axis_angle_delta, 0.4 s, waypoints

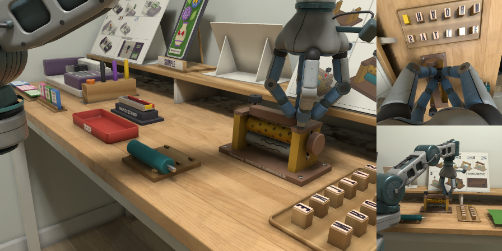R 608 -370 124, -1 0 -100, -54 84 0, 21, tips 0 -20 156, 22 0 157, 0 19 156, -18 0 155. Base. Camera 87 -639 280, 65 69 -32, 73 -69 1

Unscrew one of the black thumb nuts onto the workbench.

position: -0.1 0.0 0.1; rotation: -0.35 -0.25 -0.90 0.7; gripper: 0.5; thumb: 0.0 0.2 -0.1; index: -0.6 0.0 -0.2; middle: 0.0 -0.4 -0.2; ring: 0.4 0.0 -0.2
base: 0.0 0.0 0.0
